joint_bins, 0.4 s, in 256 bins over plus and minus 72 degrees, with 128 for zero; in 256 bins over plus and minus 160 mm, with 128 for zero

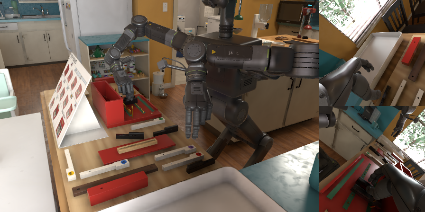R joints -52 120 38 104 150 -49 -79, 409 -235 927, -3 12 -99, 6 99 12, 12, tips 16 35 124, 21 63 127, 5 61 126, -10 40 66, -21 39 60. L joints 123 52 -110 108 72 -99 105, 493 319 1043, 0 0 -100, -58 -82 0, 64, tips 15 -6 124, 24 -83 126, 6 -87 125, -10 -40 66, -22 -39 60. Torso joints 263. Base. Camera 940 802 1416, -52 -75 -42, -82 57 1

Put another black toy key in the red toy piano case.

142 123 122 134 122 129 143 52 127 125 128 130 129 127 129 130 127 128 128 128 128 128 128 111 124 122 132 131 118 181 82 128 118 128 128 136 128 128 140 128 128 128 128 128 128 128 130 128 128 128
